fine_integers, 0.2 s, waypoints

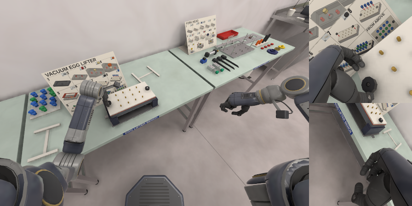R 420 -363 193, 1 0 -100, 42 91 1, 7, tips 17 30 107, 18 63 108, 7 43 74, -10 40 66, -21 39 59. L 552 288 127, 0 0 -100, -91 -42 0, 53, tips 16 -10 124, 24 -78 125, 6 -78 125, -10 -40 66, -21 -39 60. Base. Head 0 52. Camera 108 -2 675, 61 0 -79, 0 -100 0
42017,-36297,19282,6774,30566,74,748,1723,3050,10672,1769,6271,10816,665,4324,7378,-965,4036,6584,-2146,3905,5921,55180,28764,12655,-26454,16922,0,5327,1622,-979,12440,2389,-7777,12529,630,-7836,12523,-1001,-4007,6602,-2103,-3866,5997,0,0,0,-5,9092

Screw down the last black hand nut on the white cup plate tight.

42034,-36282,19278,6775,30571,63,805,1726,3042,10673,1770,6287,10790,662,4338,7333,-968,4035,6560,-2143,3933,5937,57080,30030,12589,-26176,17327,107,4400,1443,-1951,12436,2411,-7746,12526,625,-7781,12526,-1007,-4006,6558,-2071,-3861,6000,29,0,-4,-9,9071
